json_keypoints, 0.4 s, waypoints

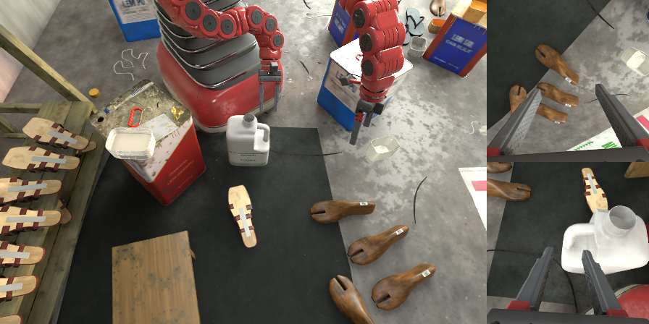R 388 -15 250, 53 -37 -76, -58 -81 0, 42. L 700 86 378, 19 -3 -98, -27 96 -8, 80. Camera 912 -485 1102, -40 27 -88, 57 82 -1
{"right": {"points": [325.2, 30.4, 341.9, 406.3, 10.7, 250.2, 370.3, -39.8, 250.2]}, "left": {"points": [677.2, 89.6, 495.7, 686.2, 134.2, 373.9, 713.1, 38.2, 381.8]}}

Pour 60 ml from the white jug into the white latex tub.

{"right": {"points": [358.7, 8.4, 291.9, 439.4, -12.4, 200.1, 402.8, -62.5, 200.2]}, "left": {"points": [676.6, 89.7, 495.3, 685.6, 134.3, 373.6, 712.5, 38.3, 381.5]}}
